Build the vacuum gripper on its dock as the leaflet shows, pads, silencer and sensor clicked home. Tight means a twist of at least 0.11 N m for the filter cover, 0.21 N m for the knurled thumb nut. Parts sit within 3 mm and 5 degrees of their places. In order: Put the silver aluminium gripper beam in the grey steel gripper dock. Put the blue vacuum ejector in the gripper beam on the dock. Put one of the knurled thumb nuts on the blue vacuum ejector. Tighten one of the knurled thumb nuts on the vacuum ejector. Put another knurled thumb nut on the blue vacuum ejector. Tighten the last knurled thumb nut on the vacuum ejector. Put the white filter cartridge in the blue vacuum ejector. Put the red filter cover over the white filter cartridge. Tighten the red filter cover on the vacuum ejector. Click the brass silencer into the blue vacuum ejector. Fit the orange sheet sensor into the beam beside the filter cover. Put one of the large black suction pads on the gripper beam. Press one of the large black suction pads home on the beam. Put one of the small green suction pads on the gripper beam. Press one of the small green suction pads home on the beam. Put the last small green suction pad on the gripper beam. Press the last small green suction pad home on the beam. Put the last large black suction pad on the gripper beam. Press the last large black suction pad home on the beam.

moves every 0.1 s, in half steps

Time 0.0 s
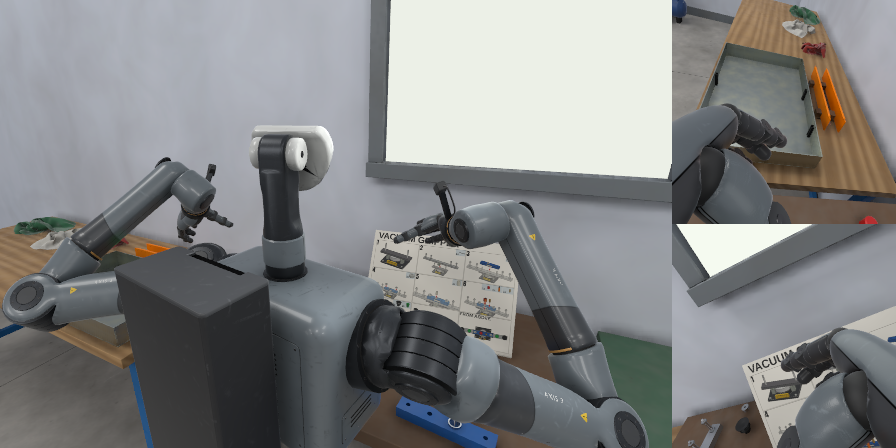C518 R543573450431548554563504578096t517487622i529606624m506607625r482607621e594614353 L411581491531567568595480476096t517513622i529394624m506393625r482393621e364586398

hold
R500496500 L500496500
R500488500e500490500 L500490500e500490500
R500478500e499478498 L500478500e499478498
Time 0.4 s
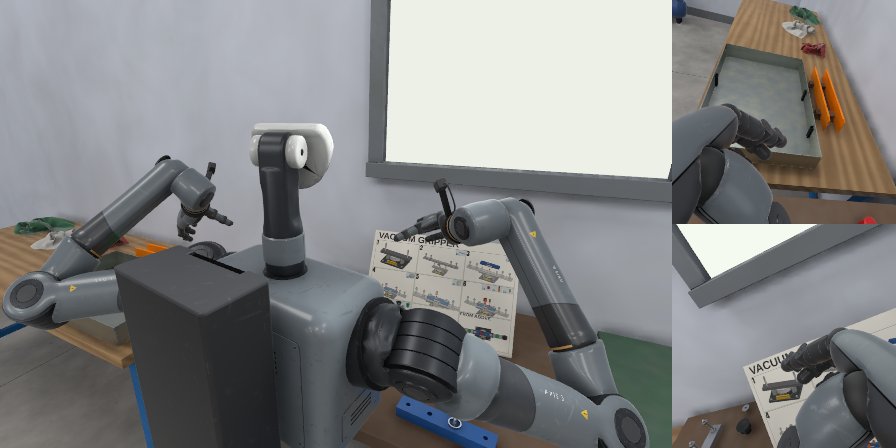C518 R543572450431548554563504578096t517487622i529606624m506607625r482607621e594613353 L411580491531567568595480476096t517513622i529394624m506393625r482393621e364585399

R500468500e499468498 L500468500e501466498
R499460498e500460500 L499460498e500460500
R500450500e503452503 L500450500e499454504
R500446500e504448505 L500446500e498452507
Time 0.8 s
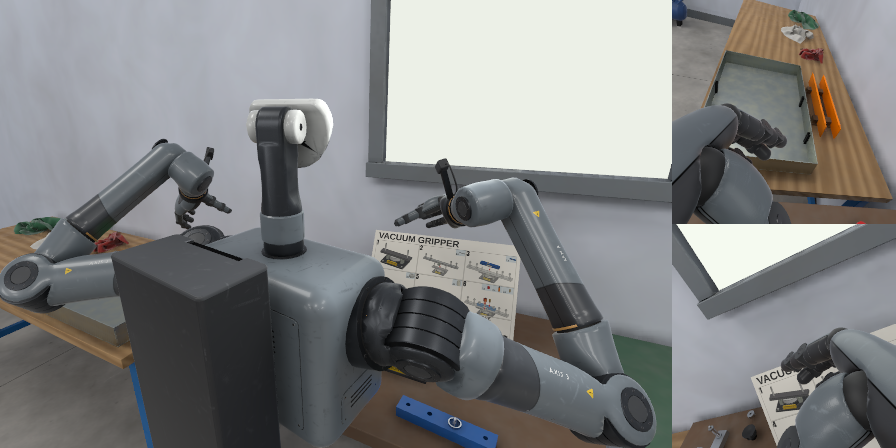C518 R543563450431548554563504578096t517487622i529606624m506607625r482607621e594604353 L411571491531567568595480476096t517513622i529394624m506393625r482393621e364577399

R500452500e501454502 L500452500e499454502
R500456500e500456500 L500456500e500456500
R500456500e500458500 L500456500e500456500
R500456500e500456500 L500456500e500456500
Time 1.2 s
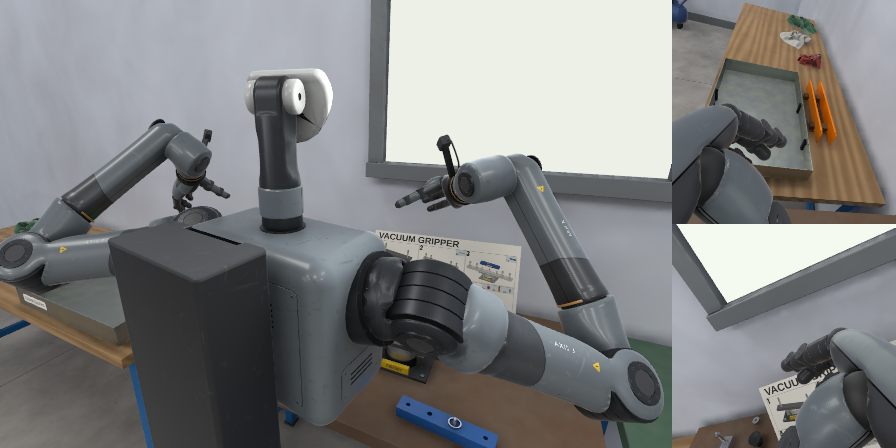C518 R543553450431548554563504578096t517487622i529606624m506607625r482607621e594594354 L411561491531567568595480476096t517513622i529394624m506393625r482393621e364567399

R500458500e500456500 L500458500e500456500
R500460500e499460498 L500460500e499460498
R500458500e499460498 L500458500e500460500
R500454500e500456500 L500454500e500456500
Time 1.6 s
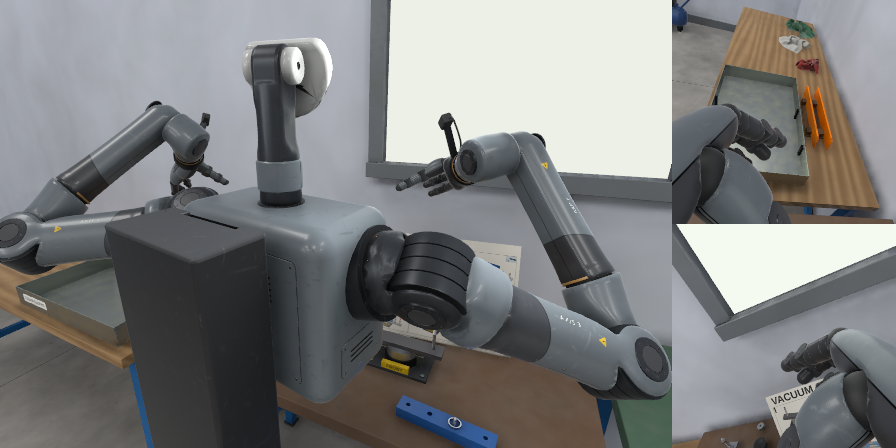C518 R543543450431548554563504578096t517487622i529606624m506607625r482607621e594585354 L411552491531567568595480476096t517513622i529394624m506393625r482393621e364557399

R500456500e500456500 L500456500e500456500
R500456500e500456500 L500456500e500456500
R500456500e500456500 L500456500e500456500
R500456500e500456500 L500456500e499456498
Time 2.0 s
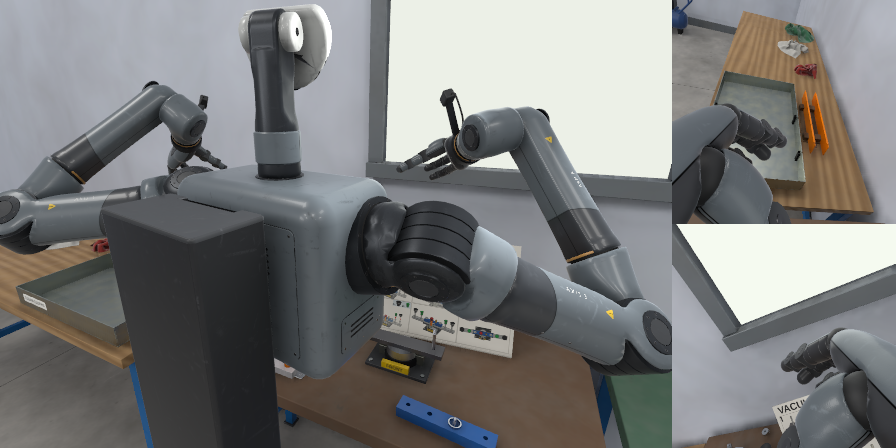C518 R543534450431548554563504578096t517487622i529606624m506607625r482607621e594575354 L411542491531567568595480476096t517513622i529394624m506393625r482393621e364548399

R500458500e499458498 L500458500e499458498
R500458500e499458498 L500458500e500456500
R499460498e499460498 L500460500e501458498
R499468498e496466495 L500468500e501464496
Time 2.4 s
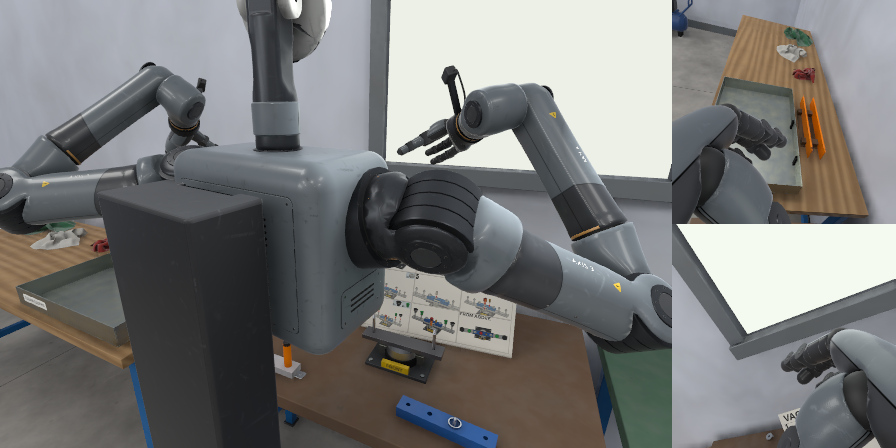C518 R543525450431548554563504578096t517487622i529606624m506607625r482607621e594566354 L411533491531567568595480476096t517513622i529394624m506393625r482393621e364538399

R500478500e496474493 L499478498e502472493
R500488500 L499488498
hold
hold
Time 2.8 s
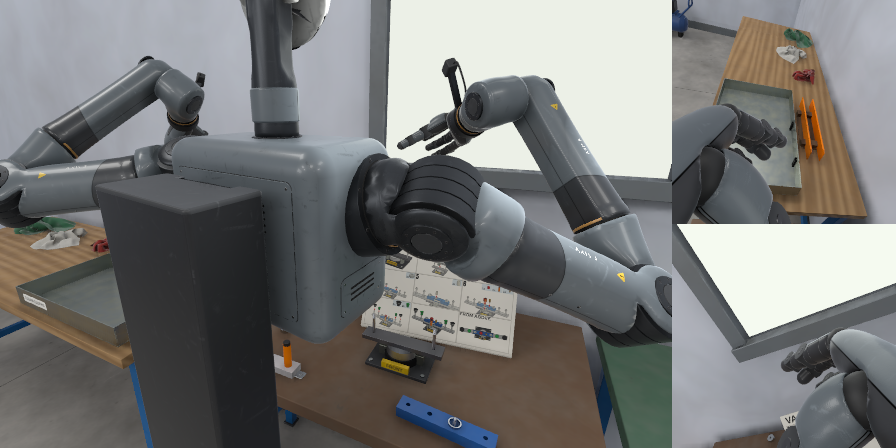C518 R543522449431548554563504578096t517487622i529606624m506607625r482607621e594563353 L411530491531567568595480476096t517513622i529394624m506393625r482393621e364535398

hold
hold
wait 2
Lr501513502
Lr504545493
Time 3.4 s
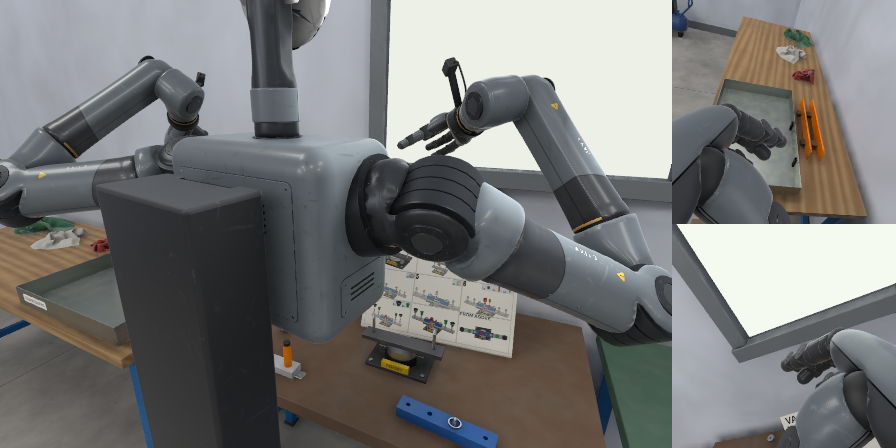C518 R543521450431548554563504578096t517487622i529606624m506607625r482607621e594563353 L411530491531567568595480476096t517513622i529394624m506393625r483400622e364535398

Lr505561469
Lr503550451
R500500500 Lr501524454
hold
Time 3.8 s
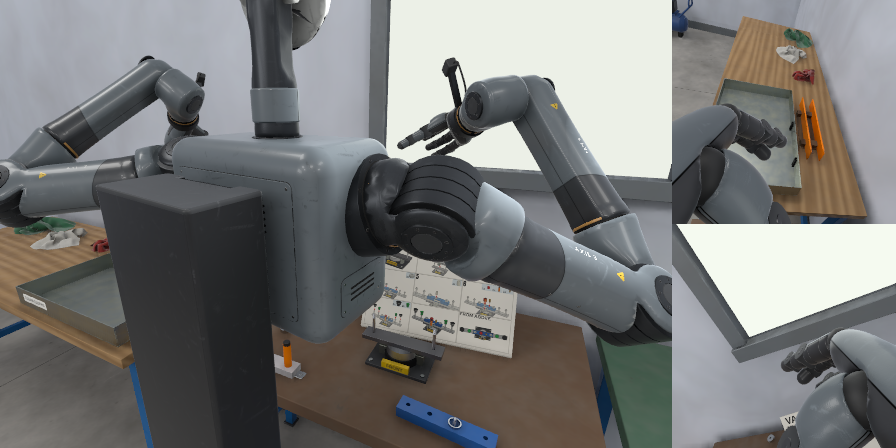C518 R543522450431548554563504578096t517487622i529606624m506607625r482607621e594563353 L411530491531567568595480476096t517513622i529394624m506393625r487460573e364535398

hold
Lr500500497
L502500501499500498500
L509504503500502494500
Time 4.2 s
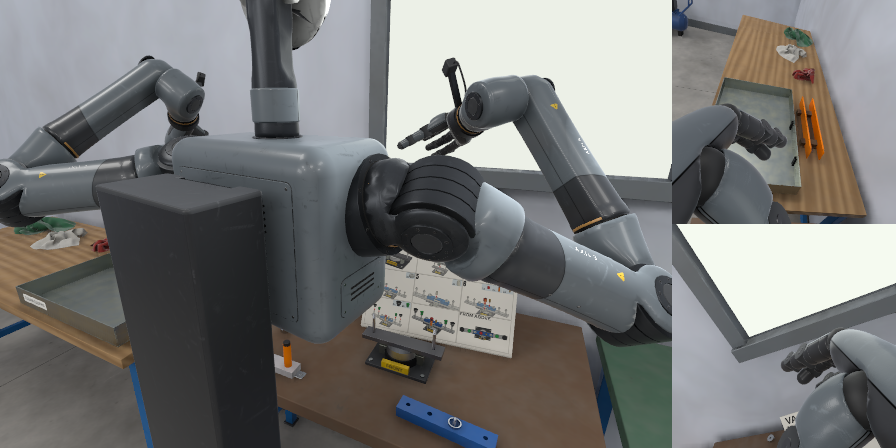C518 R543522450431548554563504578096t517487622i529606624m506607625r482607621e594563353 L411530491531567567595480476096t517513622i529394624m506393625r487460567e364535398

L521508506502504485500e500506500
L534512508501508475500e499510498
L547516511500510465500e501512504
L560516511498510453500e500518506
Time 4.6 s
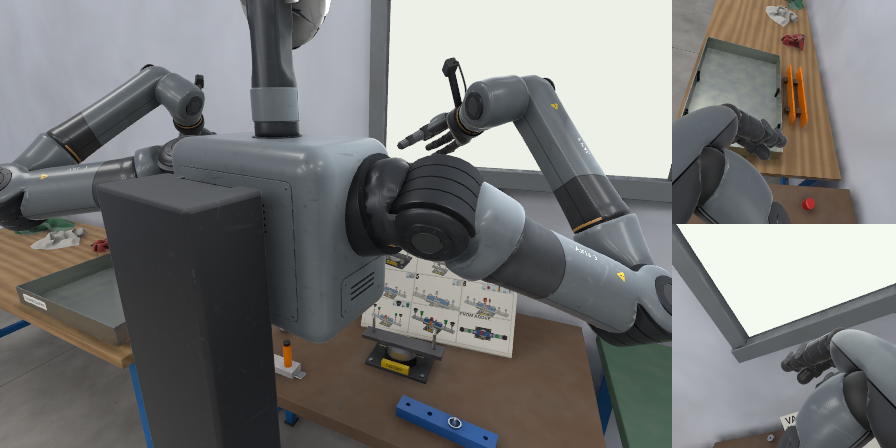C518 R543522450431548554563504578096t517487622i529606624m506607625r482607621e594563353 L421533493549558565587459471096t517513622i529394623m506393625r487460567e364536399

L571512512497510442500e500520506
L581506511495510430500e500528506
L588498509491508417500e502530506
L588486507486506406500e504536505
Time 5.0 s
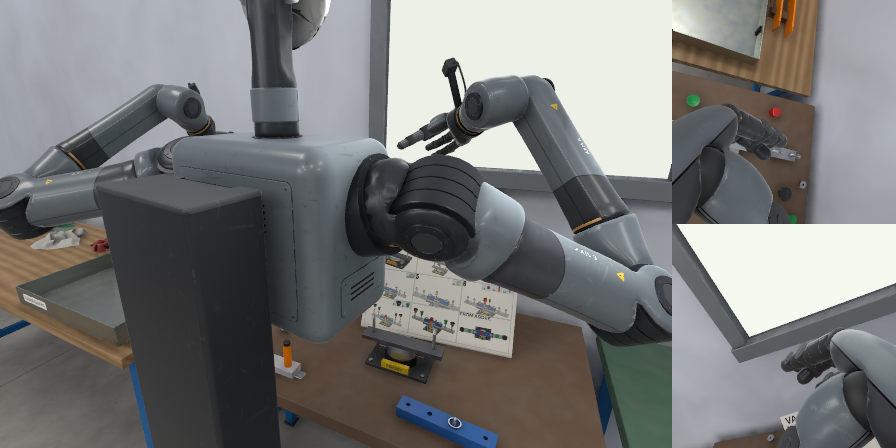C518 R543522450431548554563504578096t517487622i529606624m506607625r482607621e594563353 L437533495574531560557424470096t517513622i529394623m506393625r487460567e365541401

L583472506479502396500e507538508
L574458509469496386500e508540512
L560446517461492380500e506540513
L540440528454490376500e510540518
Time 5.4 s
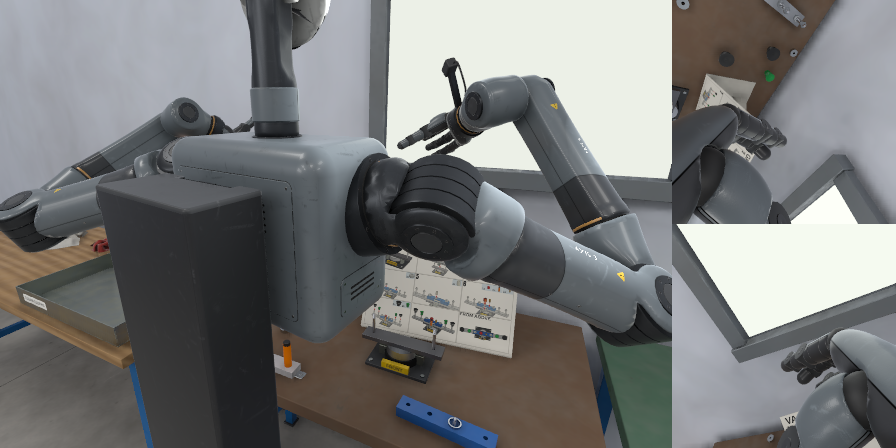C518 R543522450431548554563504578096t517487622i529606624m506607625r482607621e594563353 L453523497575479562481402491096t517513622i529394623m506393625r487460567e366548404

L519438540442490373500e509540522
L500444554434488372500e511538528
L487458567426488374500e511534534
L477478576421488378500e510530539
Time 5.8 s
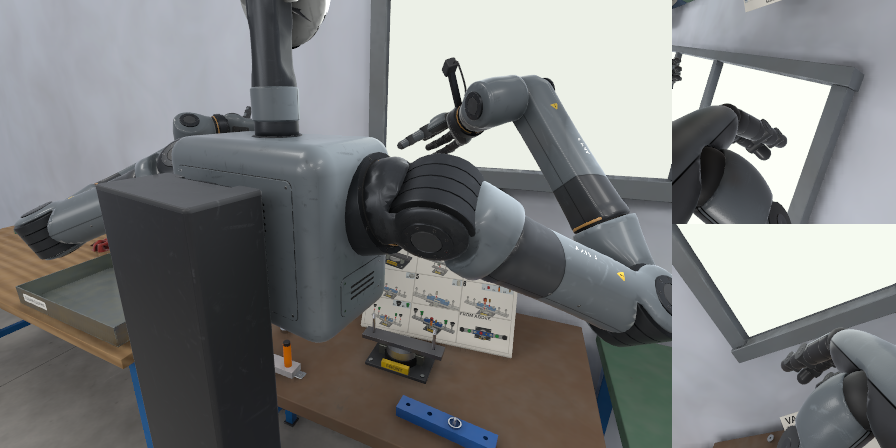C518 R543522450431548554563504578096t517487622i529606624m506607625r482607621e594563353 L452510512531465588406474523096t517513622i529394623m506393625r487460567e368555411

L474502585418488383500e508526539
L475526589415486386500
L479550588411486393500
L486572584411484400500e511510549
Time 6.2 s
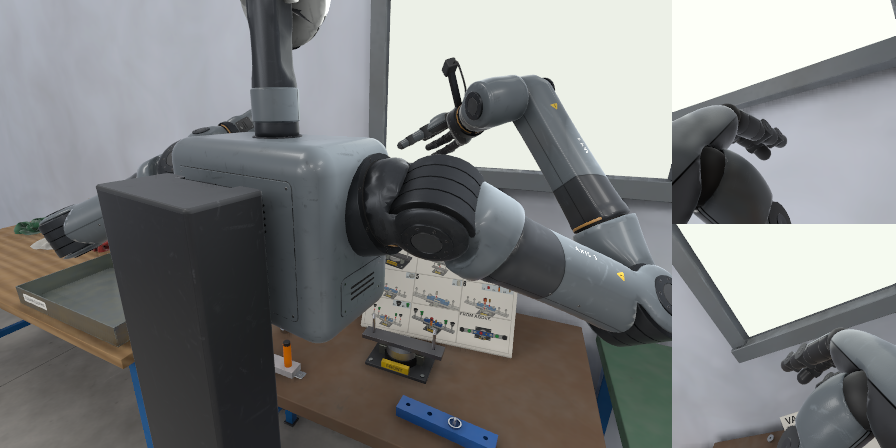C518 R543522450431548554563504578096t517487622i529606624m506607625r482607621e594563353 L446519531510515598421561499096t517513622i529394623m506393625r487460567e370559421

L492594576413480407500e510506547
L498608563414476417500
L503620549416472425500e509500543
L506626532419468435500e510500541
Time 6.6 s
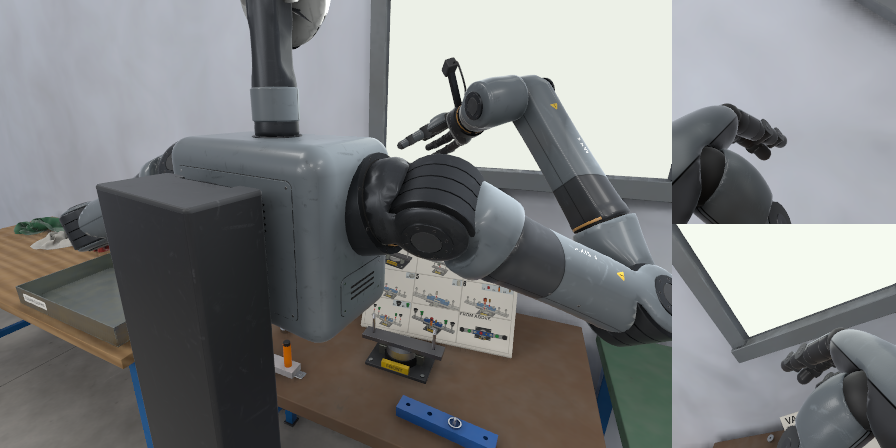C518 R543522450431548554563504578096t517487622i529606624m506607625r482607621e594563353 L446541543516560579465578448096t517513622i529394623m506393625r487460567e372560431

L505626517424466444500e509498537
L506622505430464455500e509494535
L504614493437464465500e508492533
L501604483442464474500e507492531
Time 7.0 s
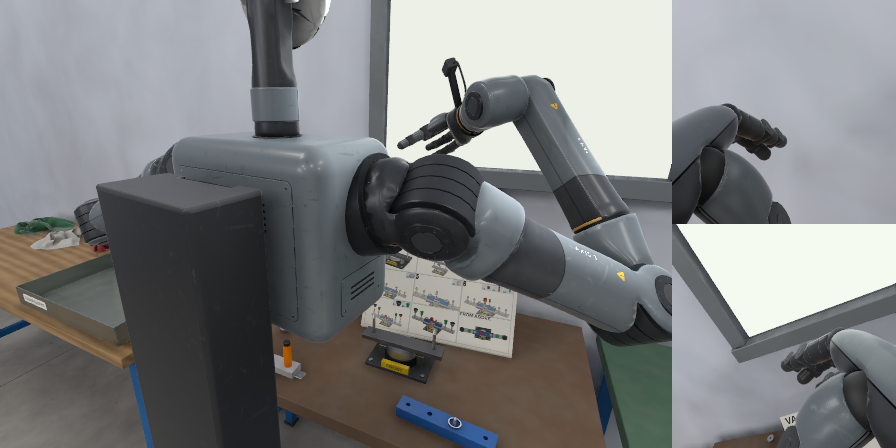C518 R543522450431548554563504578096t517487622i529606624m506607625r482607621e594563353 L448572542527587541512539409096t517513622i529394623m506393625r487460567e374559438

L499590477449466482500e509494529
L497574476459470488500e507492523
L495562476466474492500e506492519
L495550478472478496500e503494516
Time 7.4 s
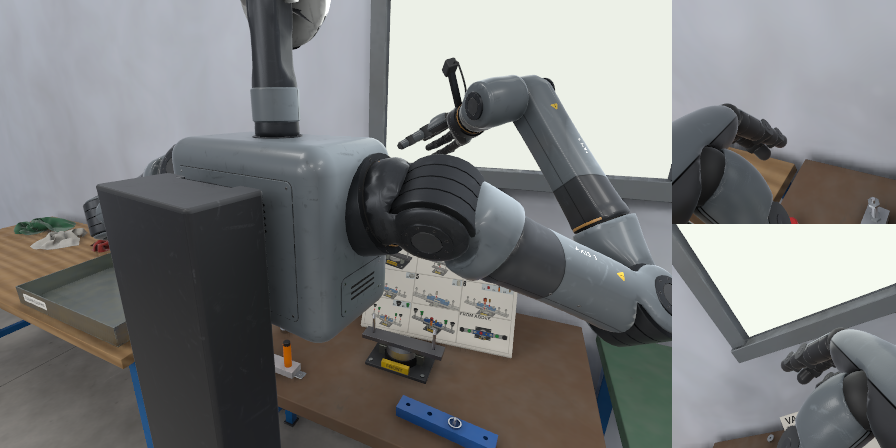C518 R543522450431548554563504578096t517487622i529606624m506607625r482607621e594563353 L447588536529594519535509407096t517513622i529394623m506393625r487460567e375558442

L497536482479482498500e504496513
L496522487487488498500e502496508
L498510492494496500500
hold
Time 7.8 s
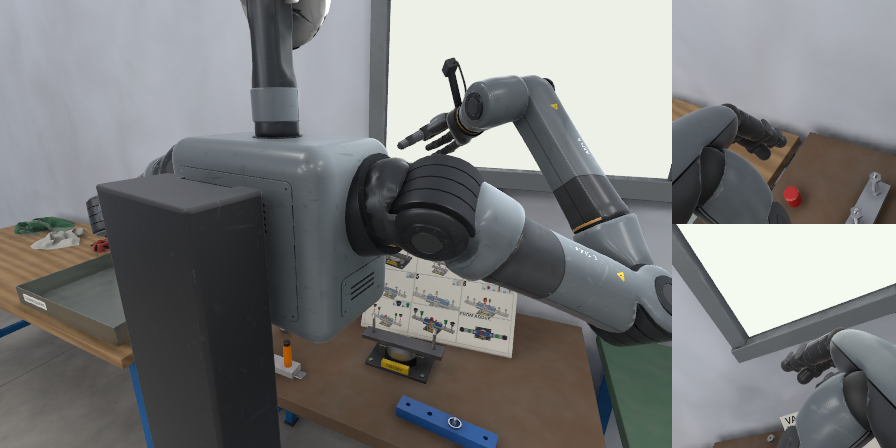C518 R543522450431548554563504578096t517487622i529606624m506607625r482607621e594563353 L446593534528595513542500409096t517513622i529394623m506393625r487460567e376558444

L500500500
L500500500500500500500
hold
L501506502500498500500
L501526504500492500500
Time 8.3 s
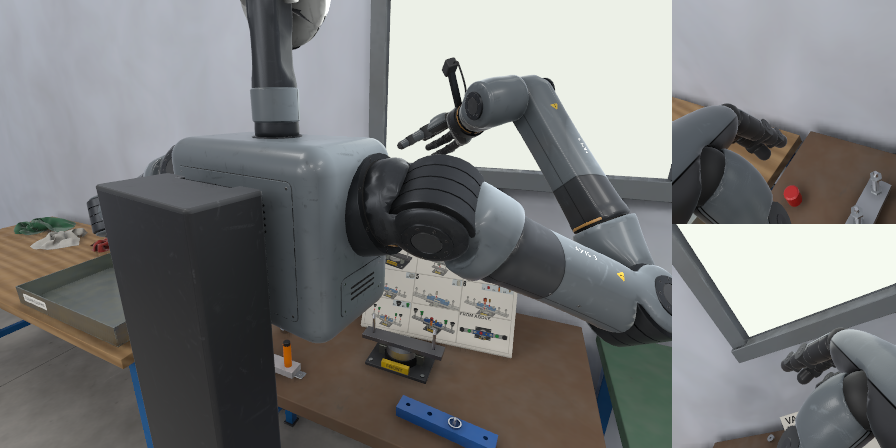C518 R543522450431548554563504578096t517487622i529606624m506607625r482607621e594563353 L446593534528595513542500409096t517513622i529394623m506393625r487460567e376558444

L501550510500486500500
L502574520500480500500
L501588518500476500500
L501594496500474500500e525542499
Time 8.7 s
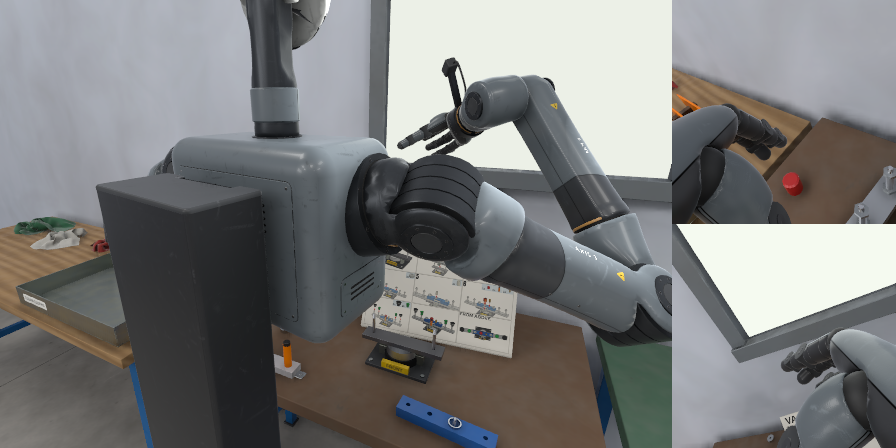C518 R543522450431548554563504578096t517487622i529606624m506607625r482607621e594563353 L446610537525595517557500418096t517513622i529394623m506393625r487460567e380564447

L499590469500474500500e518540482
L496580445502474499500e512540469
L494572431502474499500e509538462
L496566424500474500500e508536458
